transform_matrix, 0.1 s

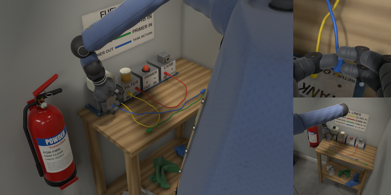R 675 -577 50, -13 -28 -95, 28 91 -30, 1, tips 0 -18 160, 15 1 159, -15 8 162. Base. Camera 63 424 919, 34 -75 -57, -92 -39 -4
matrix: -0.951 0.278 -0.132 0.675 0.305 0.911 -0.277 -0.577 0.044 -0.304 -0.952 0.050; gripper: 0.001; thumb: 0.000 -0.018 0.160; index: 0.015 0.001 0.159; middle: -0.015 0.008 0.162
base: 0.000 0.000 0.000

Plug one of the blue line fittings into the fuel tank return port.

matrix: -0.952 0.279 -0.125 0.678 0.304 0.911 -0.277 -0.579 0.036 -0.302 -0.953 0.045; gripper: 0.000; thumb: 0.000 0.001 0.147; index: 0.015 -0.010 0.151; middle: -0.015 -0.010 0.151
